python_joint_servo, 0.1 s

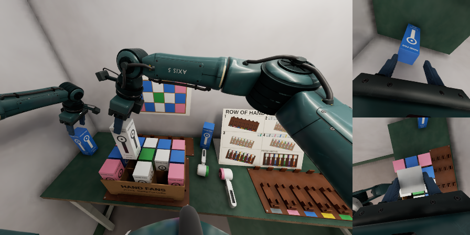R joints 106 -9 -89 71 -70 70 -10, 407 216 327, 0 41 -91, 100 1 0, 55. L joints 103 60 -116 72 79 -83 -73, 514 536 194, 0 38 -93, -100 -6 -3, 64. Torso joints 421. Base. Head 5 36. Camera 116 8 578, 81 7 -59, 9 -100 0
right.servo_j([1.857, -0.157, -1.562, 1.245, -1.221, 1.214, -0.181])
right.gripper.move(0.055)
left.servo_j([1.805, 1.043, -2.020, 1.258, 1.376, -1.450, -1.279])
left.gripper.move(0.064)
torso.move(0.421)
base.move(0.000, 0.000, 0.000)
head.move(0.087, 0.630)

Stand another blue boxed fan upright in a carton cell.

right.servo_j([1.822, -0.150, -1.593, 1.274, -1.250, 1.173, -0.171])
right.gripper.move(0.051)
left.servo_j([1.789, 1.036, -2.020, 1.199, 1.356, -1.409, -1.424])
